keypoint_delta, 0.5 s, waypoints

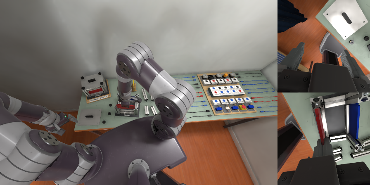R -83 713 300, -3 100 0, 8 1 100, 5. L -440 673 146, -1 100 0, 79 0 61, 94. Base. Camera 889, 0 87 50, 100 0 0

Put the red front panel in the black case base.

R499525500502500505502500495 L501500500 B500501500
